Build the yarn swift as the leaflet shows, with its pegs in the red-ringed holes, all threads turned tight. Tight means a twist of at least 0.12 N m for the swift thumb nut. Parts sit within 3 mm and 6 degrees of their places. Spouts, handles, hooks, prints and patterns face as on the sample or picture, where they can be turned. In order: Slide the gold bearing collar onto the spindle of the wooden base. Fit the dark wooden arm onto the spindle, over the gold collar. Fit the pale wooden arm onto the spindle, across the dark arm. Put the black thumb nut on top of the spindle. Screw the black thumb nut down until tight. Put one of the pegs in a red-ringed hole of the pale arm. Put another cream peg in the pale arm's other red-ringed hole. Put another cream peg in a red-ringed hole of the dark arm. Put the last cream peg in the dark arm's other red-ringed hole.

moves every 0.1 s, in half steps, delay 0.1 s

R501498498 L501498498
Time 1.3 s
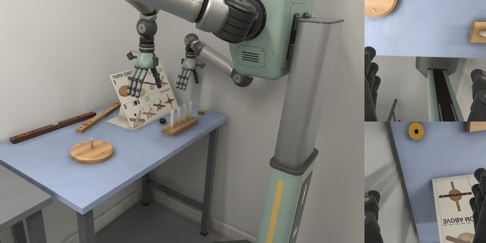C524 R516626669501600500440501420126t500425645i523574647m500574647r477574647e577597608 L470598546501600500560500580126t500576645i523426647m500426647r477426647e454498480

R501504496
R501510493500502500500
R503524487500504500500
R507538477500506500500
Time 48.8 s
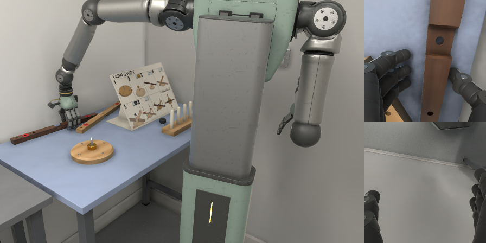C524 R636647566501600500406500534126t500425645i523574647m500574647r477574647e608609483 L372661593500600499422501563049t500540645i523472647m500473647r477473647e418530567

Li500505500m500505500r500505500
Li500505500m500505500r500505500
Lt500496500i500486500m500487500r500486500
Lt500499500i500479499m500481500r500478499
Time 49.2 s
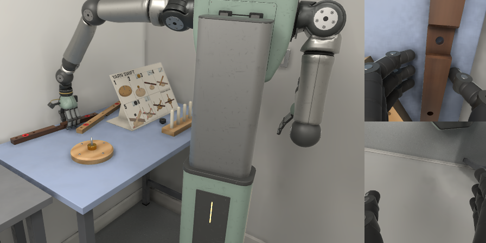C524 R636647566501600500406500534126t500425645i523574647m500574647r477574647e608609483 L372661593500600499422501563045t500541645i523478647m500479647r477479647e417530567

Lt500503500i500473499m500476500r500473499
Lt500508500i500477498m500475498r500477498
Lt500511500i500488500m500476497r500488500
Li500497501m500484498r500496501
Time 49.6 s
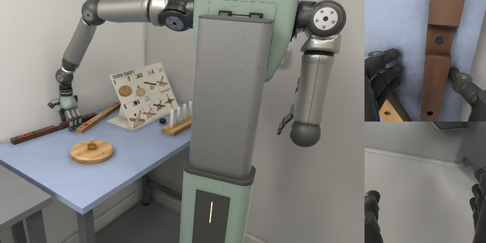C524 R636647567501600500406500534126t500425645i523574647m500574647r477574647e608609483 L372661593500600499422500563068t500542645i523453646m500457647r477454646e417530567

Li500501501m500499501r500501501
Li500502500m500506501
L500492497m500508502
L500486497m500505501
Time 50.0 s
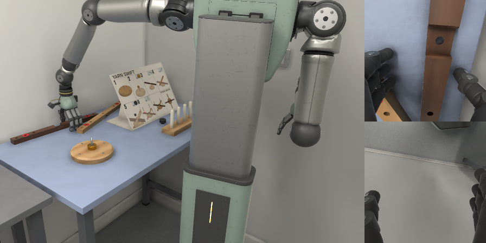C524 R636647566501600500406500534126t500425645i523574647m500574647r477574647e608609483 L372661593500600499422501563085t500550645i523450647m500447646r477450647e417529567

L501476498
L504466498m500501500
L503458497
L501456498
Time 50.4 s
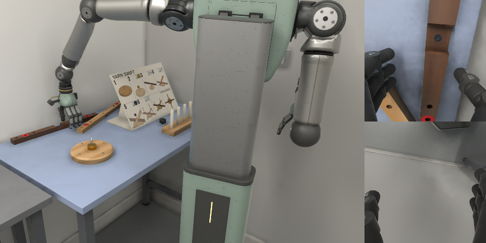C524 R636647567501600500406500534126t500425645i523574647m500574647r477574647e608609483 L372656593500600499422500563083t500551645i523450646m500450647r477450647e416524563

L501462498
L501474498
L501484498
hold
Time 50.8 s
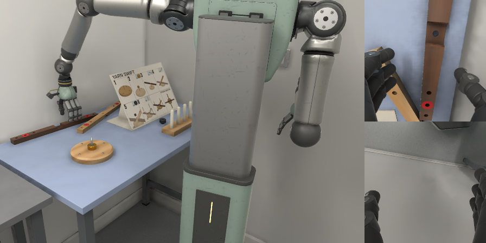C524 R636647566501600500406500534126t500425645i523574647m500574647r477574647e608609483 L372649593500600499422500563083t500551645i523450646m500451647r477450647e415520560

hold
hold
L501504496
L504514495
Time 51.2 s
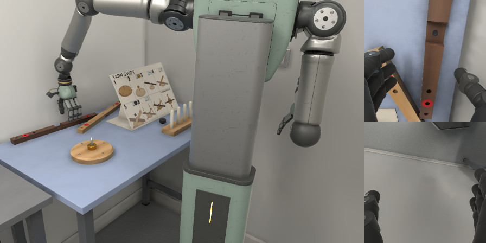C524 R636647566501600500406500534126t500425645i523574647m500574647r477574647e608609483 L372649593500600499422500563083t500551645i523450646m500451647r477450647e415520560

L505526494503500500500
L506536492
L505536494
L505532497
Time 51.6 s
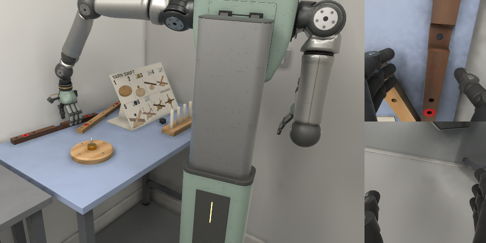C524 R636647566501600500406500534126t500425645i523574647m500574647r477574647e608609483 L373657592500600500422500563083t500551645i523450646m500451647r477450647e416525563

L503522497
L501512498t500499500i500502500m500502500r500502500
L501508498t500496500i500505500m500505500r500505500
L500504497i500506500
